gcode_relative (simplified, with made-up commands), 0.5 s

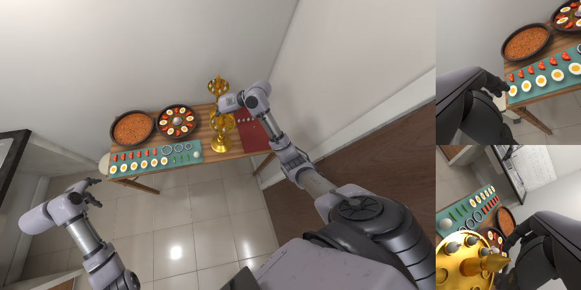R 564 -310 1164, 42 -7 -91, 36 93 9, 20, tips 15 22 124, 23 71 126, 5 44 72, -11 40 64, -27 39 57. L 583 360 1063, -7 -3 -100, -99 11 6, 96, tips 15 12 123, 26 -105 124, 5 -106 125, -16 -106 122, -40 -102 103. Base. Camera 210 -35 1744, 35 -24 -90, -57 -82 0

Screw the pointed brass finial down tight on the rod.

T1 G91 G1 X2.0 Y-0.3 Z-13.0 A4.8 B21.9 C11.6 S19.0
T1 M100 (index) 0.4 -1.2 0.1
T1 M100 (middle) 0.0 -0.5 1.3
T1 M100 (little) 0.1 -0.3 1.0
